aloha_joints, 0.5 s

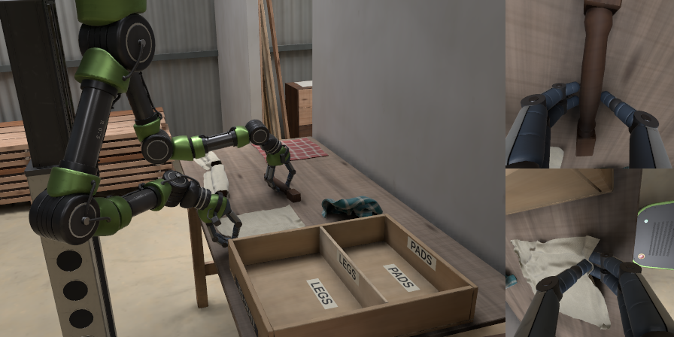R joints -48 -40 124 -59 -51 -106, 315 -133 36, 38 -1 -93, -92 2 -38, 0, tips 0 -5 145, 12 5 146, -12 5 147. L joints 0 5 92 -7 -53 -169, 585 232 22, 8 1 -100, 99 15 8, 29, tips 0 24 146, 12 -23 147, -12 -22 147. Torso joints 709. Base. Camera 96 -1283 685, 23 91 -35, 96 -26 -4
[-0.002, 0.090, 1.612, -0.129, -0.928, -2.955, 0.23, 0.000, 0.024, 0.146, 0.012, -0.023, 0.147, -0.012, -0.022, 0.147, -0.829, -0.699, 2.164, -1.031, -0.888, -1.848, 0.00, 0.000, -0.005, 0.145, 0.012, 0.005, 0.146, -0.012, 0.005, 0.147, 0.709, 0.000, 0.000, 0.000]

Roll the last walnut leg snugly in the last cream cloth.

[-0.002, 0.090, 1.612, -0.129, -0.928, -2.955, 0.08, 0.000, 0.008, 0.141, 0.012, -0.012, 0.144, -0.012, -0.009, 0.143, -0.829, -0.699, 2.164, -1.031, -0.888, -1.848, 0.00, 0.000, 0.008, 0.138, 0.012, -0.005, 0.141, -0.012, -0.007, 0.141, 0.709, 0.000, 0.000, 0.000]
